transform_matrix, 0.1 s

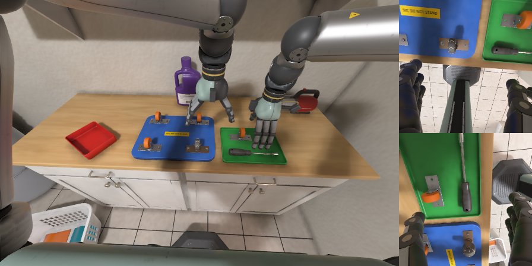R 499 -205 171, 0 1 -100, -100 2 0, 126, tips 0 -75 145, 23 74 147, 0 74 147, -23 74 147. L 485 -21 239, 0 0 -100, 0 -100 0, 126, tips 0 76 145, 23 -74 147, 0 -74 147, -23 -74 147. Base. Camera 134 2 543, 68 3 -74, 4 -100 0
right matrix: -0.019 -1.000 0.005 0.499 -1.000 0.019 0.009 -0.205 -0.010 -0.005 -1.000 0.171; gripper: 0.126; thumb: 0.000 -0.075 0.145; index: 0.023 0.074 0.147; middle: 0.000 0.074 0.147; ring: -0.023 0.074 0.147
left matrix: 1.000 0.000 -0.002 0.485 0.000 -1.000 0.002 -0.021 -0.002 -0.002 -1.000 0.239; gripper: 0.126; thumb: 0.000 0.076 0.145; index: 0.023 -0.074 0.147; middle: 0.000 -0.074 0.147; ring: -0.023 -0.074 0.147
base: 0.000 0.000 0.000

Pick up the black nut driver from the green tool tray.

right matrix: -0.019 -1.000 0.005 0.498 -1.000 0.019 0.009 -0.205 -0.010 -0.005 -1.000 0.161; gripper: 0.124; thumb: 0.000 -0.071 0.145; index: 0.023 0.069 0.147; middle: 0.000 0.069 0.147; ring: -0.023 0.069 0.147
left matrix: 1.000 0.000 -0.001 0.485 0.000 -1.000 0.001 -0.021 -0.001 -0.001 -1.000 0.239
